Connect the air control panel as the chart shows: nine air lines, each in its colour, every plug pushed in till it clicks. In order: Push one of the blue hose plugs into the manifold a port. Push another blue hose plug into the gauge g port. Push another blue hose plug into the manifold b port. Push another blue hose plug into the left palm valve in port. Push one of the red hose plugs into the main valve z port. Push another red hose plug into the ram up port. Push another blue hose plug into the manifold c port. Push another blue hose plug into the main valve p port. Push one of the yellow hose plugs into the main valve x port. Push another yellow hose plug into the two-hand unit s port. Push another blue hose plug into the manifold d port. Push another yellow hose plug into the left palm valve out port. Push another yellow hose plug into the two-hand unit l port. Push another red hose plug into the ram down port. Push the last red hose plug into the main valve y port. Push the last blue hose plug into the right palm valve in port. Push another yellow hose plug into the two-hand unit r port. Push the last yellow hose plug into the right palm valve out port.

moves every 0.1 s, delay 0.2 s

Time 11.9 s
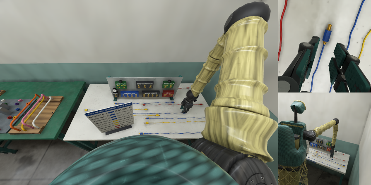C549 R610703369507600500502500400029e601526360 E484549

hold
hold
hold
R500499499
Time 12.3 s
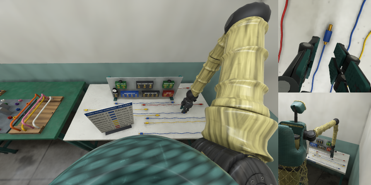C549 R610703369507600500502500400029e602526359 E484549

R500499498
hold
hold
hold
R499509500
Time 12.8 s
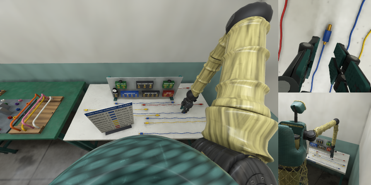C549 R610703369507600500502500400029e603526359 E484549

R500520500
R501524500
R500522501500499500500
R499517500
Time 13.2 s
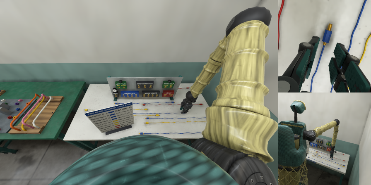C549 R610709369507600500502500400029e608533360 E484549

R499510500
R499504499
hold
hold
